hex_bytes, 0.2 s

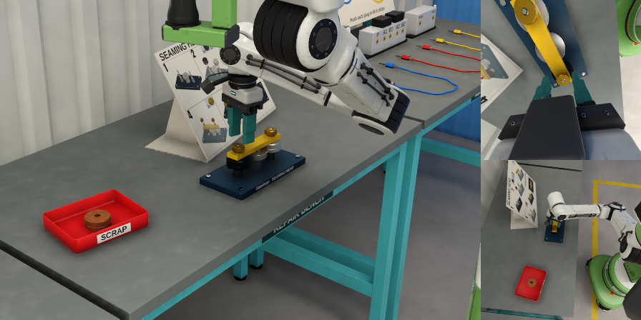R 13 674 1553, 0 100 0, 60 0 -80, 44. Base. Camera 797, 1 43 90, 100 -1 0

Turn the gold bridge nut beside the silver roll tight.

9DD79379080280546D889800800800
